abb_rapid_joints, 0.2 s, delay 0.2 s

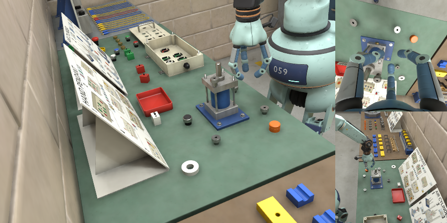R joints -5 15 120 -1 41 -41, 403 38 153, 0 0 -100, 69 73 0, 35, tips 0 -26 146, 22 12 147, -22 13 147. Torso joints 313. Base. Camera 1046 455 546, -52 -65 -55, -71 69 -15
MoveAbsJ [-5.3,14.8,119.7,-0.7,40.7,-40.8], vmax, fine, tool0;
g_MoveTo 35.0;
Set_thumb [0.0,-25.6,146.3];
Set_index [22.1,12.4,146.6];
Set_middle [-22.2,12.7,146.9];
Set_torso [313.1];
Set_base [0.0,0.0,0.0];

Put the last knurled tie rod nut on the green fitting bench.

MoveAbsJ [1.1,15.8,106.2,0.4,53.3,-60.8], vmax, fine, tool0;
Set_thumb [0.0,-26.3,146.4];
Set_index [22.2,12.5,146.6];
Set_middle [-22.2,12.5,146.9];
Set_base [0.0,-0.1,0.0];
